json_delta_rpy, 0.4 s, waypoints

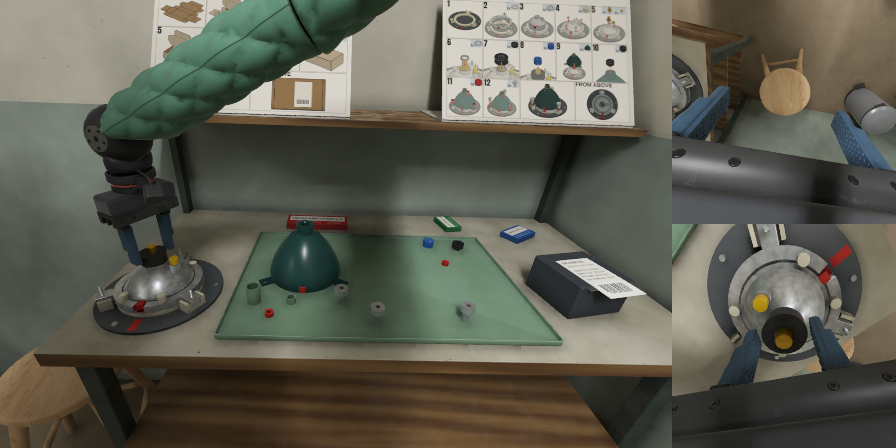R 740 109 96, 0 0 -100, -88 47 0, 53. L 571 438 296, 0 0 -100, 0 100 0, 110. Base. Camera 256 -224 401, 90 -1 -44, 1 -100 3

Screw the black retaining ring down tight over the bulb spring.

{"right": {"position": {"x": -0.2, "y": -0.5, "z": -0.6}, "rotation": {"roll": -0.1, "pitch": 0.1, "yaw": 52.1}}, "left": {"position": {"x": 0.3, "y": -0.5, "z": -0.3}, "rotation": {"roll": 0.1, "pitch": -0.1, "yaw": 0.0}}}
